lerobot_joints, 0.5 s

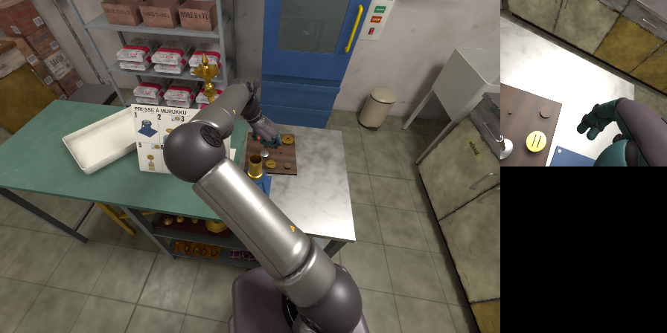R joints -46 57 -59 77 20 73 110, 596 32 214, 19 10 -98, -40 -90 -17, 56, tips 15 12 124, 24 82 126, 6 82 125, -10 40 66, -22 39 59. Torso joints 791. Base. Head -6 52. Camera 18 148 810, 61 -7 -79, -10 -99 0
{"j1.pos": -45.6, "j2.pos": 56.9, "j3.pos": -59.5, "j4.pos": 77.2, "j5.pos": 19.8, "j6.pos": 72.7, "j7.pos": 109.8, "grip.pos": 58, "thumb_x.pos": 15.1, "thumb_y.pos": 11.8, "thumb_z.pos": 124.3, "index_x.pos": 23.9, "index_y.pos": 82.2, "index_z.pos": 125.6, "middle_x.pos": 6.4, "middle_y.pos": 82.4, "middle_z.pos": 124.8, "ring_x.pos": -9.8, "ring_y.pos": 40.5, "ring_z.pos": 66.1, "little_x.pos": -21.7, "little_y.pos": 39.4, "little_z.pos": 59.3, "t1.pos": 791.3, "forward.pos": 0.0, "left.pos": 0.0, "turn_left.pos": 0.0, "pan.pos": -6.0, "tilt.pos": 51.9}

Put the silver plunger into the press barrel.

{"j1.pos": -37.3, "j2.pos": 48.4, "j3.pos": -45.7, "j4.pos": 94.1, "j5.pos": 14.8, "j6.pos": 18.5, "j7.pos": 70.4, "grip.pos": 58, "thumb_x.pos": 15.0, "thumb_y.pos": 11.1, "thumb_z.pos": 124.1, "index_x.pos": 24.0, "index_y.pos": 82.0, "index_z.pos": 125.6, "middle_x.pos": 6.4, "middle_y.pos": 82.6, "middle_z.pos": 124.8, "ring_x.pos": -9.8, "ring_y.pos": 40.5, "ring_z.pos": 66.2, "little_x.pos": -21.4, "little_y.pos": 39.4, "little_z.pos": 58.6, "t1.pos": 791.2, "forward.pos": 0.1, "left.pos": -0.1, "turn_left.pos": 0.0, "pan.pos": -6.0, "tilt.pos": 51.9}
